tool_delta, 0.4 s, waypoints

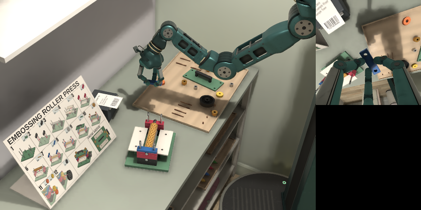R -10 1124 1470, 3 100 1, 97 -4 26, 24, tips 0 -18 152, 20 12 152, -16 9 151. Base. Camera 1303, 1 65 76, 100 -1 0

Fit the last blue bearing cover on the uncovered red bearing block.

R400473513503500493485t501504498i485493493m506500498 B500500500
